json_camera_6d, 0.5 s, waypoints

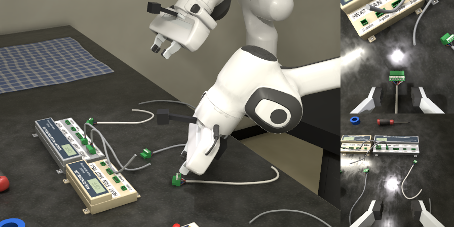R -23 -161 1301, -60 80 -3, -50 -35 79, 41. L 33 101 1081, -50 77 40, 7 -42 90, 41. Camera 598, -2 -91 -42
{"right": {"position": [-0.023, -0.161, 1.301], "rotation": [-0.620, -0.492, -0.612, -0.500, -0.353, 0.791], "gripper": 0.041}, "left": {"position": [0.033, 0.101, 1.081], "rotation": [-0.866, -0.473, -0.160, 0.065, -0.424, 0.903], "gripper": 0.041}}

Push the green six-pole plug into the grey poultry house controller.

{"right": {"position": [-0.023, -0.161, 1.301], "rotation": [-0.623, -0.487, -0.613, -0.500, -0.355, 0.790], "gripper": 0.041}, "left": {"position": [0.012, 0.131, 1.097], "rotation": [-0.870, -0.468, -0.154, 0.066, -0.420, 0.905], "gripper": 0.041}}
